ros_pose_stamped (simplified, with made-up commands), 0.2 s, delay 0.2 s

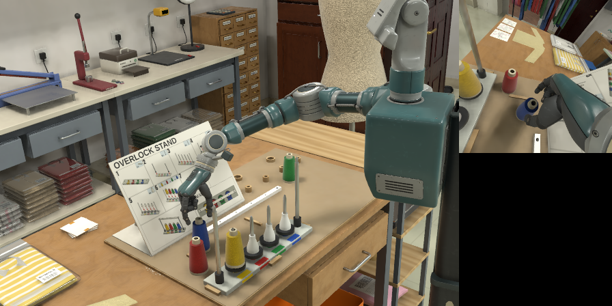R 601 59 124, -21 12 -97, 51 86 0, 36, tips 15 12 124, 15 82 126, 7 43 74, -10 40 66, -22 39 59. Base. Camera -174 1250 941, 44 -80 -40, -89 -46 -6
pose: {position: {x: 0.6015, y: 0.0591, z: 0.1236}, orientation: {x: -0.260, y: -0.958, z: -0.033, w: 0.119}}
gripper: {position: 0.0360}
thumb: {thumb_x: 0.0148, thumb_y: 0.0116, thumb_z: 0.1243}
index: {index_x: 0.0151, index_y: 0.0821, index_z: 0.1255}
middle: {middle_x: 0.0066, middle_y: 0.0431, middle_z: 0.0739}
ring: {ring_x: -0.0099, ring_y: 0.0403, ring_z: 0.0658}
little: {little_x: -0.0215, little_y: 0.0391, little_z: 0.0591}
base: {forward: 0.0000, left: 0.0000, turn_left: 0.000}

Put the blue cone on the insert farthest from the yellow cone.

pose: {position: {x: 0.6020, y: 0.0583, z: 0.1004}, orientation: {x: -0.260, y: -0.958, z: -0.033, w: 0.118}}
thumb: {thumb_x: 0.0149, thumb_y: 0.0113, thumb_z: 0.1243}
index: {index_x: 0.0151, index_y: 0.0823, index_z: 0.1256}
middle: {middle_x: 0.0066, middle_y: 0.0435, middle_z: 0.0735}
ring: {ring_x: -0.0099, ring_y: 0.0403, ring_z: 0.0660}
little: {little_x: -0.0212, little_y: 0.0392, little_z: 0.0588}
base: {forward: 0.0000, left: 0.0001, turn_left: 0.000}
